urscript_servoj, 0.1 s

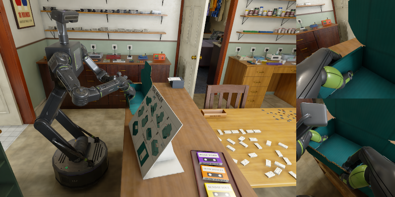R joints 50 49 -58 101 81 -54 26, 468 -118 922, -30 43 -85, 90 43 -10, 0, tips 15 38 124, 21 51 125, 4 50 124, -12 45 119, -28 50 109. L joints 37 1 -63 89 -31 -114 124, 518 45 905, 60 5 -80, -28 -92 -27, 2, tips 24 -45 121, 21 -66 125, 4 -58 124, -12 -58 122, -27 -60 109. Torso joints 456. Base. Camera 503 -1402 1538, 9 89 -44, 100 -9 3
servoj([0.8695, 0.8592, -1.0205, 1.7667, 1.4166, -0.9488, 0.4536]) # right
rq_move(255) # right
set_thumb([0.015, 0.038, 0.124]) # right
set_index([0.021, 0.051, 0.125]) # right
set_middle([0.004, 0.050, 0.124]) # right
set_ring([-0.012, 0.045, 0.119]) # right
set_little([-0.028, 0.050, 0.109]) # right
servoj([0.6458, 0.0114, -1.1005, 1.5553, -0.5430, -1.9905, 2.1558]) # left
rq_move(250) # left
set_thumb([0.024, -0.045, 0.121]) # left
set_index([0.021, -0.066, 0.125]) # left
set_middle([0.004, -0.058, 0.124]) # left
set_ring([-0.012, -0.058, 0.122]) # left
set_little([-0.027, -0.060, 0.109]) # left
set_torso([0.456])
set_base([0.000, 0.000, 0.0000])

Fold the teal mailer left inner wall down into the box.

servoj([0.8653, 0.8578, -1.0244, 1.7595, 1.4159, -0.9497, 0.4493]) # right
set_thumb([0.013, 0.069, 0.108]) # right
set_index([0.019, 0.031, 0.114]) # right
set_middle([0.005, 0.049, 0.123]) # right
set_ring([-0.010, 0.038, 0.115]) # right
servoj([0.6429, 0.0082, -1.0991, 1.5404, -0.5348, -1.9758, 2.1603]) # left
rq_move(254) # left
set_thumb([0.022, -0.046, 0.121]) # left
set_index([0.021, -0.061, 0.124]) # left
set_middle([0.004, -0.056, 0.123]) # left
set_little([-0.027, -0.061, 0.109]) # left
set_base([0.000, 0.000, -0.0002])
